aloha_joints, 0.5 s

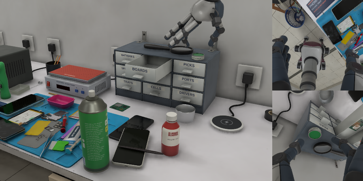R joints 118 40 -60 53 -116 66 9, 445 -786 250, 33 -2 -94, 10 100 1, 63, tips 0 -41 145, 23 101 131, 0 39 147, -23 101 131. L joints 117 1 64 78 120 72 -23, 529 -49 284, 0 0 -100, 0 -100 0, 126, tips 0 76 145, 23 -74 147, 0 -74 147, -23 -74 147. Torso joints 238. Camera -356 -352 453, 89 -25 -38, -27 -96 0
[2.038, 0.026, 1.117, 1.369, 2.093, 1.262, -0.408, 1.00, 0.000, 0.076, 0.145, 0.023, -0.074, 0.147, 0.000, -0.074, 0.147, -0.023, -0.074, 0.147, 2.061, 0.706, -1.055, 0.921, -2.017, 1.145, 0.150, 0.50, 0.000, -0.041, 0.145, 0.023, 0.101, 0.131, 0.000, 0.039, 0.147, -0.023, 0.101, 0.131, 0.238]

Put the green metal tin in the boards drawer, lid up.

[2.037, 0.025, 1.117, 1.367, 2.094, 1.264, -0.409, 1.00, 0.000, 0.076, 0.145, 0.023, -0.074, 0.147, 0.000, -0.074, 0.147, -0.023, -0.074, 0.147, 2.021, 0.738, -1.037, 0.835, -2.013, 1.159, 0.184, 0.50, 0.000, -0.041, 0.145, 0.023, 0.103, 0.128, 0.000, 0.040, 0.147, -0.023, 0.103, 0.128, 0.239]
